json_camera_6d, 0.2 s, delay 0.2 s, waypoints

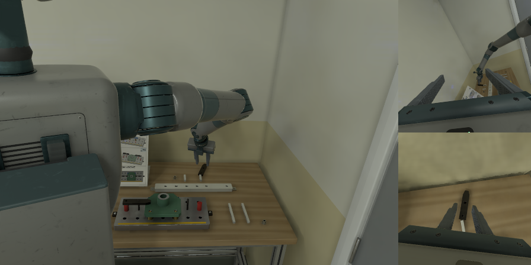R 19 156 1485, 5 65 76, 97 15 -19, 45. L -604 -232 908, 86 -9 50, 42 67 -60, 128. Base. Camera 805, 6 -91 -41
{"right": {"position": [0.019, 0.156, 1.485], "rotation": [0.232, -0.745, 0.626, 0.971, 0.145, -0.188], "gripper": 0.045}, "left": {"position": [-0.604, -0.232, 0.908], "rotation": [0.283, -0.732, -0.619, 0.424, 0.675, -0.604], "gripper": 0.128}, "base": [0.000, 0.000, 0.000]}

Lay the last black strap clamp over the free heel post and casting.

{"right": {"position": [0.019, 0.162, 1.487], "rotation": [0.235, -0.744, 0.625, 0.971, 0.146, -0.191], "gripper": 0.045}, "left": {"position": [-0.604, -0.232, 0.908], "rotation": [0.283, -0.731, -0.621, 0.424, 0.676, -0.603], "gripper": 0.128}, "base": [0.000, 0.000, 0.000]}
